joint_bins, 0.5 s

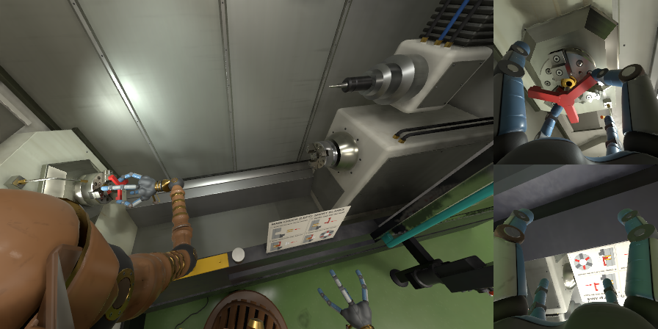R joints 15 -20 35 74 92 -70 -148, 378 -411 286, 87 35 -34, 9 58 81, 195, tips 0 -110 179, 110 0 179, 0 109 179, -109 0 179. L joints 17 14 19 77 -97 -79 30, 440 792 609, -41 91 3, -80 -34 -49, 88, tips 0 54 178, 116 0 177, -1 -54 178, -115 0 177. Torso joints 588. Base. Head 14 46. Camera 112 21 1334, 67 17 -72, 24 -97 0

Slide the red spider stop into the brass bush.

128 128 128 128 128 128 128 255 128 128 128 128 128 128 128 128 128 128 128 128 131 128 128 125 124 132 132 96 128 128 128 128 128 128 128 128 128 128 128 128 128 128 128 128 128 128
